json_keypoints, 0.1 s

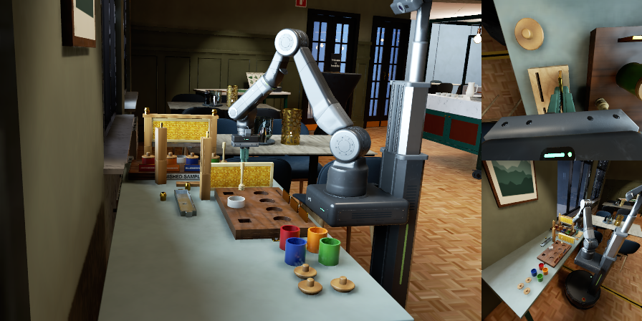R 355 -400 49, -1 0 -100, 100 -1 -1, 4. Base. Camera 820 1559 503, -22 -95 -22, -98 21 4
{"arm": {"points": [355.3, -400.3, 169.0, 342.8, -399.7, 49.0, 366.5, -399.8, 48.9]}, "base": [0.0, 0.0, 0.000]}

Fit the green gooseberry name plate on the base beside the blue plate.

{"arm": {"points": [355.7, -397.1, 211.1, 345.2, -396.6, 91.1, 365.2, -396.7, 91.0]}, "base": [-0.2, -0.2, 0.000]}
